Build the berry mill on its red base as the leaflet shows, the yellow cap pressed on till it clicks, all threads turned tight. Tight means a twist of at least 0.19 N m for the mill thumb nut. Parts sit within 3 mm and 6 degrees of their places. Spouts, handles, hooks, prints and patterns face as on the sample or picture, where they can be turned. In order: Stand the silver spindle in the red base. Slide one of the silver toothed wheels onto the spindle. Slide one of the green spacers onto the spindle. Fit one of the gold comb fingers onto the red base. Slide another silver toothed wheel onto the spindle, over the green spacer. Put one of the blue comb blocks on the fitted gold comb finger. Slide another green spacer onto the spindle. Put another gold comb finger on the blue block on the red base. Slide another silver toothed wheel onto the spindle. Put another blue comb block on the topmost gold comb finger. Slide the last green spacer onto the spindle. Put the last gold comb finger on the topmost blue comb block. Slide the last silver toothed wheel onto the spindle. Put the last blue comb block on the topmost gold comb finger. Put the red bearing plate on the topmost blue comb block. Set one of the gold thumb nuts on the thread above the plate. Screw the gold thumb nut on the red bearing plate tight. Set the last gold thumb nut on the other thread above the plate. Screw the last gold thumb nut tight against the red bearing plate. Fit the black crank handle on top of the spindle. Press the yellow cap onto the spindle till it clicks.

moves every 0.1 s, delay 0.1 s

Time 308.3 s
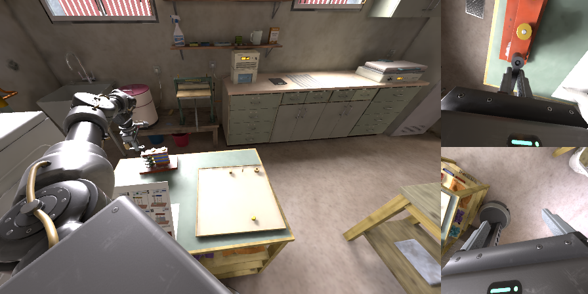C542 R653592242500600500582500442110e630501187 L384650410500600500520500402013e404563353 E535541

L500506500
L500505500
L500503500
L500502500500500500510
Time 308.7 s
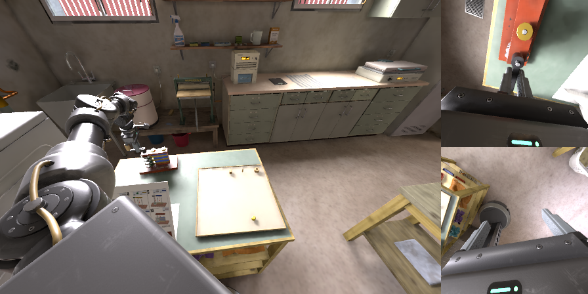C542 R653592242500600500582500442110e630501187 L384653410500600500520500402013e404564353 E535541

L500501500500500500507
hold
hold
hold
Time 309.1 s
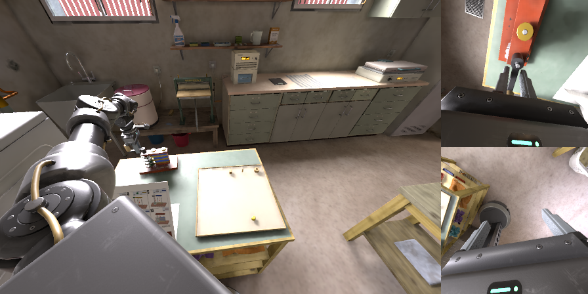C542 R653592242500600500582500442110e630501187 L384653410500600500520500402023e404565354 E535541

hold
hold
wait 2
L500490499
L501480499
